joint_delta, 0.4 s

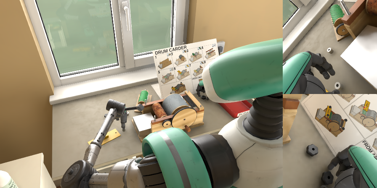R joints 59 37 -53 52 76 -51 -27, 649 -300 867, -1 -1 -100, 88 48 -2, 22, tips 15 21 125, 15 73 125, 6 44 74, -10 40 66, -21 40 59. L joints 44 44 -47 93 43 -61 22, 570 204 895, 0 3 -100, -96 27 1, 30, tips 15 -25 124, 23 -69 125, 6 -69 125, -10 -40 66, -21 -39 60. Torso joints 316. Base. Camera -215 330 1655, 77 -23 -59, -32 -95 -5

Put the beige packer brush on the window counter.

R510513503525494480519499t500500500i500499500m500500500r500500500l500499501 L500500500499500500500499t500500500i500500500m500500500r500500500l500500500 B500500500
